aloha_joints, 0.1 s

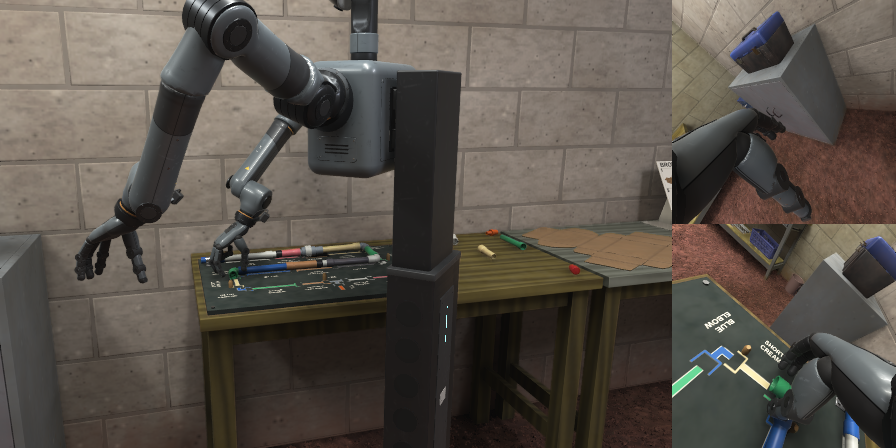R joints 82 37 -117 88 -125 18 -129, 471 -30 41, -8 -8 -99, 68 73 -11, 47, tips 16 15 123, 26 78 124, 6 79 125, -13 41 62. L joints 21 120 -79 121 -31 -12 138, 386 452 181, 0 1 -100, -99 -13 0, 96, tips 17 13 122, 29 -106 123, 6 -107 125, -18 -107 121. Torso joints 784. Base. Camera -510 1228 543, 45 -87 -23, -89 -46 0
[0.362, 2.091, -1.379, 2.115, -0.541, -0.205, 2.413, 1.00, 0.017, 0.013, 0.122, 0.029, -0.106, 0.123, 0.006, -0.107, 0.125, -0.018, -0.107, 0.121, 1.431, 0.652, -2.044, 1.544, -2.186, 0.318, -2.244, 0.49, 0.016, 0.015, 0.123, 0.026, 0.078, 0.124, 0.006, 0.079, 0.125, -0.013, 0.041, 0.062, 0.784, 0.000, 0.000, 0.000]

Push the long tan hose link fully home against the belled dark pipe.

[0.361, 2.092, -1.378, 2.116, -0.540, -0.206, 2.412, 1.00, 0.017, 0.013, 0.122, 0.029, -0.106, 0.123, 0.006, -0.107, 0.125, -0.018, -0.107, 0.121, 1.450, 0.742, -2.008, 1.629, -2.210, 0.372, -2.198, 0.53, 0.016, 0.014, 0.123, 0.026, 0.080, 0.124, 0.006, 0.080, 0.125, -0.013, 0.040, 0.066, 0.784, 0.000, 0.000, 0.000]
